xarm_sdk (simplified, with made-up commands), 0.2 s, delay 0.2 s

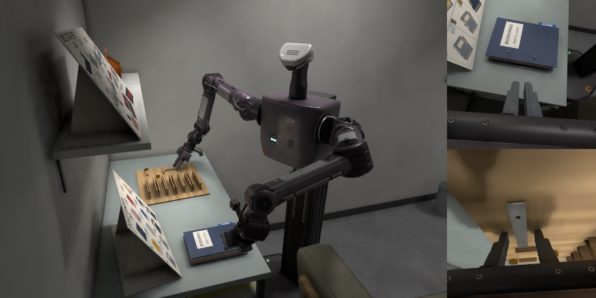R 217 -682 25, 54 -24 -81, 41 91 0, 40. L 560 139 170, -24 -60 -76, -93 37 0, 7. Base. Camera 1115 687 834, -63 -67 -40, -73 68 0
right.set_servo_cartesian([216.8, -681.9, 24.6, 180.0, 36.0, 155.8])
right.set_gripper_position(306)
left.set_servo_cartesian([560.1, 138.6, 170.3, -180.0, -40.1, -111.5])
left.set_gripper_position(56)
base.move(0.0, 0.0, 0.0)

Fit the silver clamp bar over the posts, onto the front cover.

right.set_servo_cartesian([216.7, -681.9, 24.5, 180.0, 36.0, 155.7])
right.set_gripper_position(0)
left.set_servo_cartesian([560.2, 138.6, 170.3, -180.1, -40.1, -111.3])
left.set_gripper_position(67)
base.move(-0.1, -0.1, 0.0)
